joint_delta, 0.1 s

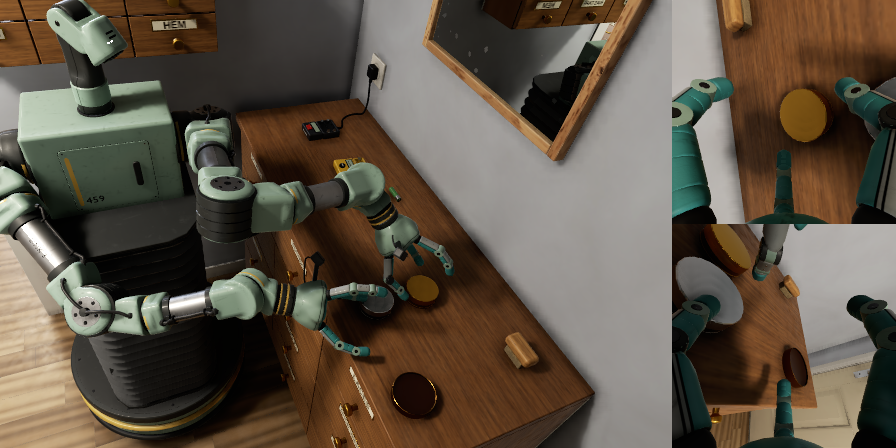R joints 62 -20 -68 67 -157 30 -106, 524 409 73, 39 91 -15, 83 -28 48, 127, tips 0 -72 147, 62 36 147, -62 36 147. L joints 106 -12 98 118 -36 -74 3, 480 559 84, 52 48 -71, 32 -88 -35, 105, tips 0 61 146, 52 -30 146, -52 -30 146. Torso joints 240. Camera 955 66 836, -62 35 -70, 39 92 11

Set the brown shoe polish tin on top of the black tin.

R499500499499498500499502t500497499i500500500m500501500 L478511502473493544535501t500500500i500500500m500500500
